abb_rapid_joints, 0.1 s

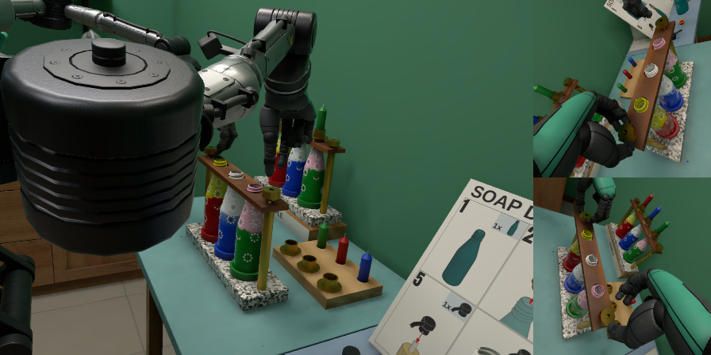R joints 73 55 -61 109 83 -68 -1, 493 -130 256, -1 0 -100, 63 78 -1, 36, tips 15 21 124, 24 72 125, 6 72 125, -10 40 65, -21 40 59. L joints 112 59 -115 113 87 -41 11, 489 141 212, 1 0 -100, -72 70 -1, 22, tips 15 -28 124, 25 -66 125, 6 -64 124, -10 -43 56, -22 -42 51. Torso joints 291. Base. Camera 184 -679 435, 46 83 -31, 89 -45 9
T_ROB_R: MoveAbsJ [72.7,55.0,-61.0,109.0,82.7,-67.7,-1.3], vmax, fine, tool0;
T_ROB_R: g_MoveTo 35.6;
T_ROB_R: Set_thumb [15.3,21.4,124.1];
T_ROB_R: Set_index [23.6,71.8,125.2];
T_ROB_R: Set_middle [6.0,72.3,125.0];
T_ROB_R: Set_ring [-10.0,40.4,65.3];
T_ROB_R: Set_little [-21.3,39.7,59.1];
T_ROB_L: MoveAbsJ [112.4,59.4,-115.0,113.5,87.3,-40.6,11.2], vmax, fine, tool0;
T_ROB_L: g_MoveTo 21.6;
T_ROB_L: Set_thumb [15.1,-28.2,124.1];
T_ROB_L: Set_index [24.7,-65.8,125.5];
T_ROB_L: Set_middle [5.6,-63.8,124.5];
T_ROB_L: Set_ring [-10.3,-42.7,56.2];
T_ROB_L: Set_little [-21.9,-41.8,51.3];
Set_torso [290.7];
Set_base [0.0,0.0,0.0];

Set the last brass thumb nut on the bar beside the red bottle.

T_ROB_R: MoveAbsJ [70.7,55.2,-61.7,108.9,81.1,-65.4,-2.1], vmax, fine, tool0;
T_ROB_R: g_MoveTo 39.2;
T_ROB_R: Set_thumb [14.6,19.4,124.5];
T_ROB_R: Set_index [23.6,73.8,125.8];
T_ROB_R: Set_middle [5.9,73.7,125.3];
T_ROB_R: Set_ring [-10.2,40.0,65.6];
T_ROB_R: Set_little [-21.1,39.7,59.4];
T_ROB_L: MoveAbsJ [113.1,58.8,-115.3,114.6,82.8,-41.9,19.3], vmax, fine, tool0;
T_ROB_L: g_MoveTo 23.0;
T_ROB_L: Set_thumb [15.2,-28.1,123.8];
T_ROB_L: Set_index [24.8,-66.8,125.5];
T_ROB_L: Set_middle [5.6,-65.4,124.4];
T_ROB_L: Set_ring [-10.4,-43.0,56.1];
T_ROB_L: Set_little [-21.3,-41.0,51.5];
Set_base [0.0,0.2,0.0];
